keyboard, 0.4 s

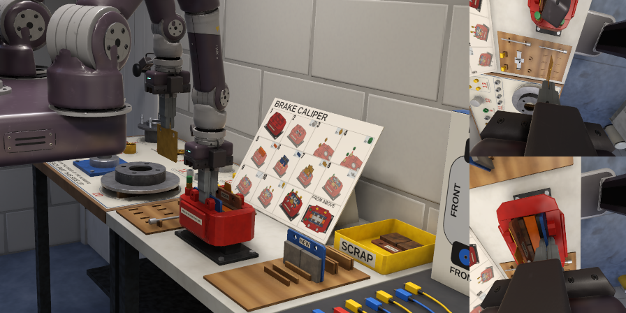R -41 446 1367, 0 100 0, -84 0 -54, 5. L -147 320 1538, 0 100 0, -84 0 -54, 1. Base. Camera 557, 1 25 97, 100 -4 0

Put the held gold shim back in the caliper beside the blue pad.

R> f1 z23 L> x1
